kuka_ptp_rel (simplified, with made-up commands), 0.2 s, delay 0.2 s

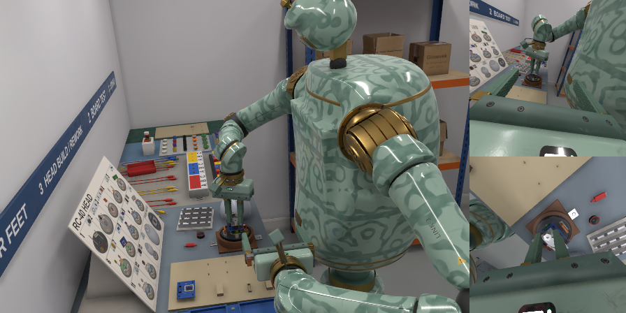R joints 56 42 -78 132 -163 120 159, 300 -145 94, 1 1 -100, 91 -42 0, 22. L joints -21 60 -10 129 158 -60 93, 243 144 208, 2 -100 -1, -100 -2 0, 110. Torso joints 377. Base. Camera 380 923 718, -8 -92 -37, -99 11 -7

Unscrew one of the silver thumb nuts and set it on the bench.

R: PTP_REL {A1 -0.18, A2 0.23, A3 0.08, A4 0.18, A5 -0.12, A6 -0.16, A7 0.21}
R: GRIP(10.3)
L: PTP_REL {A1 -0.04, A2 0.01, A3 0.00, A4 0.09, A5 -0.09, A6 0.09, A7 -0.01}
